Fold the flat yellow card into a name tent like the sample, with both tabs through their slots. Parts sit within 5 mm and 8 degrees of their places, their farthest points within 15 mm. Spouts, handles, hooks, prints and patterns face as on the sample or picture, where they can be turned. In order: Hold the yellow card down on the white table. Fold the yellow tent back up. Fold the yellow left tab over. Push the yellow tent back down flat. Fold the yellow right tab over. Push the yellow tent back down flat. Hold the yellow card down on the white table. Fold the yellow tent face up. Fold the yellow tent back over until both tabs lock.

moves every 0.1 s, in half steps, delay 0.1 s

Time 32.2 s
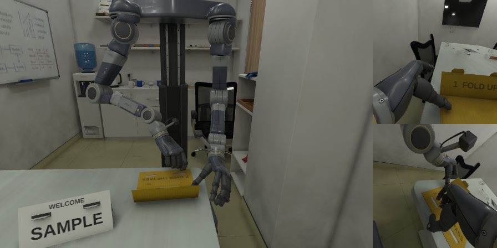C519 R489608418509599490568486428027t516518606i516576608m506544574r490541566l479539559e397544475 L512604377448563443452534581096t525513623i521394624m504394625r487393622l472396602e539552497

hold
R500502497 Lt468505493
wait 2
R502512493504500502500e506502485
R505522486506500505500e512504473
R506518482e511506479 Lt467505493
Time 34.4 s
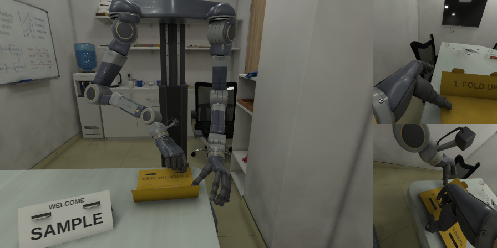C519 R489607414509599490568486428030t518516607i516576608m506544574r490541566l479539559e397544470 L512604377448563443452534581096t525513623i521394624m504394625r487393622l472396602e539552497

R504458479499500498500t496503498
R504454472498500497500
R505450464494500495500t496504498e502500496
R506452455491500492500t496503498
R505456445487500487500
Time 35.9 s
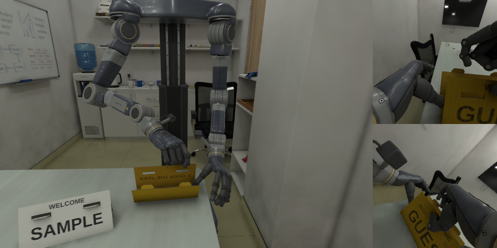C519 R494588386527592471563460433027t515518606i516576608m506544574r490541566l479539559e400544462 L512604377448563443452534581096t526513623i521394624m504394625r487393622l472396602e539552497

hold
Rt500500501i500500501
Rt501499502i500503506m500500504r500499500
Rt501492512i500512515m499503521r500496511l501498505
Rt499482516i502523516m498525542r498511540l501500526
Rt498474513i504525509m498548544r496541554l497523546
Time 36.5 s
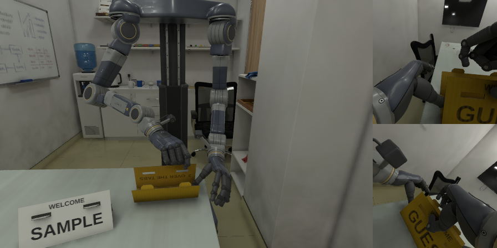C519 R494588386528591470563459433032t517515610i516581615m506543580r490539569l479539560e400544463 L512604377448563443452534581096t526513623i521394624m504394625r487393622l472396602e539552497

Ri505515502m499558529r497565542l490557540
Rt499488501i503503501m500535512r499555517l491563517
Ri502502500m500519501r501527501l495541499
Rt500497499m500508499r501512498l500518494
Rt499498499
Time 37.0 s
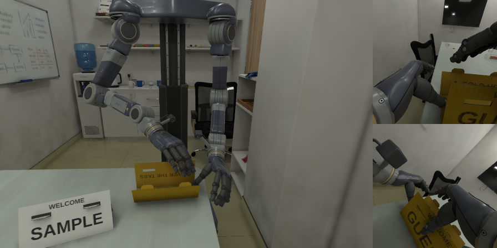C519 R494588386528591470563459433096t516488623i521605625m504600626r487601623l471598605e400544463 L512604377448563443452534581096t526513623i521394624m504394625r487393622l472396602e539552497

R496500498502502503500l501503498
R489500493508502507500t498500500
R483500488515502509500t498501500l500502499
R476500486519504511500t498502500
R472498484521506514500t498503500 Lt467504493
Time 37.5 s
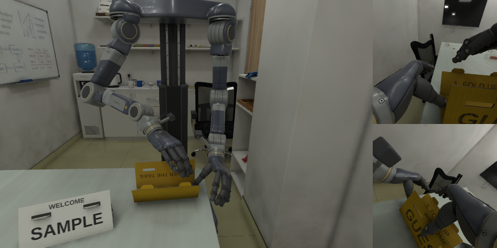C519 R490588385522595477563468429096t516486622i521605624m504606625r488607622l472603603e397541456 L512604377448563443452534581096t526513623i521394624m504394625r487393622l472396602e539552497

R468498482522506516500t498503501
R468498482524506517500t498503501
R468500482524506517500t499504501
R478504479524510514500t499504501
R498508474524516514500t500503501
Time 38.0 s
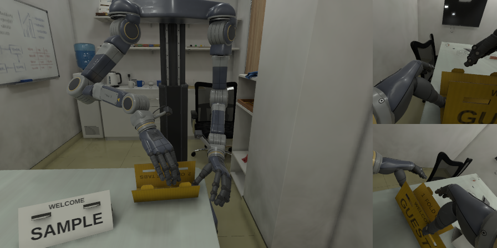C519 R482588381508600495562492422096t515489623i521605624m504606625r488607622l472604602e394534444 L512604377448563443452534581096t525513623i521394624m504394625r487393622l472396602e539552497

R511514479525516513500 Lt468505493
R513516487525512513500t500502500 Lt469505493
R505514496521500511500t500502500
R495508504512484506500 Lt469505494
R491504507506474501500t500501500
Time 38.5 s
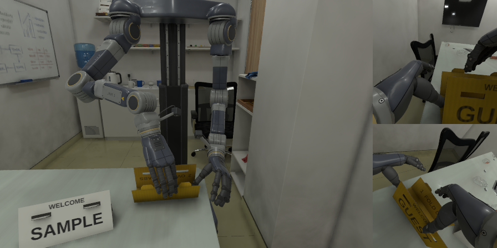C519 R482591378495598519555519419096t515492623i521605624m504606625r488607622l472604602e403529430 L512604377448563443452534581096t526513623i521394624m504394625r487393622l472396602e539552497

R486504508504472499500 Lt469504494
R486504508502472496500 Lt470505494
R486504505501472492500t501500500
R488504504502476486500
R491504505502478486500e485498509
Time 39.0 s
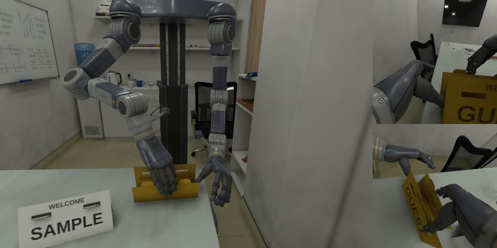C519 R479592380493598520573519435096t515492623i521605624m504606625r488607622l472604602e399527431 L512604377448564443453534581096t527513623i521394624m504394625r487393622l472396602e539552497

R491506505505478486500
R489508506506478488500
R491508507507478487500t499500500 Lt471506494
R492508506510478487500
R492510506511478489500 Lt472507494
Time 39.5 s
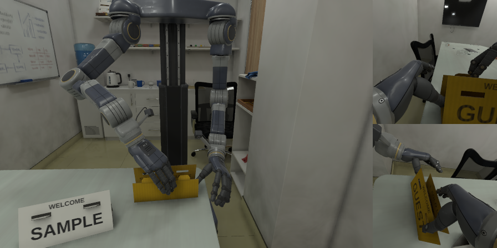C519 R476594382502597524587510452096t516492623i521606624m504606625r488607622l472604602e397528433 L512604377448564443453534581096t527513623i521394624m504394625r487393622l472396602e539552497

R493512508511478491500
R495510506509480495500t499500500 Lt472507494
R498506507507484499500 Lt473508494
R500502503504488502500
R500502500503490500500t499500500 Lt474508494
